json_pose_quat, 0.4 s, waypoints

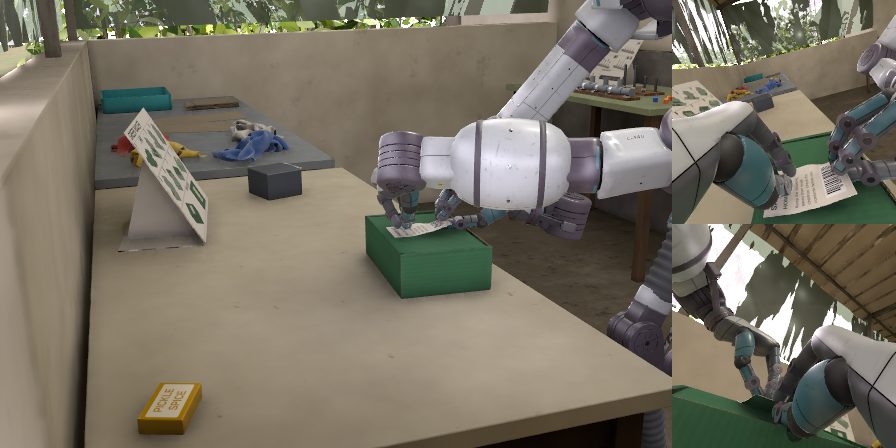R 648 8 889, 90 -15 -41, 36 -27 89, 0, tips 21 44 152, 29 61 153, 6 63 154. L 733 2 892, -33 -34 -88, -8 94 -33, 0, tips 20 -50 151, 31 -65 154, 6 -63 154. Base. Camera 1290 1265 1285, -30 -91 -28, -95 32 -3
{"right": {"position": [0.648, 0.008, 0.889], "rotation": [0.375, 0.692, 0.476, 0.393], "gripper": 0.000, "thumb": [0.021, 0.044, 0.152], "index": [0.029, 0.061, 0.153], "middle": [0.006, 0.063, 0.154]}, "left": {"position": [0.733, 0.002, 0.892], "rotation": [0.173, 0.013, -0.970, 0.171], "gripper": 0.000, "thumb": [0.020, -0.050, 0.151], "index": [0.031, -0.065, 0.154], "middle": [0.006, -0.063, 0.154]}, "base": [0.000, 0.000, 0.000]}

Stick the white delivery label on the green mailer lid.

{"right": {"position": [0.649, 0.008, 0.889], "rotation": [0.375, 0.692, 0.475, 0.393], "thumb": [0.022, 0.049, 0.151], "index": [0.029, 0.058, 0.152], "middle": [0.007, 0.060, 0.153]}, "left": {"position": [0.713, 0.005, 0.909], "rotation": [0.174, 0.013, -0.970, 0.170], "thumb": [0.022, -0.063, 0.147], "index": [0.031, -0.056, 0.151], "middle": [0.006, -0.059, 0.152]}}
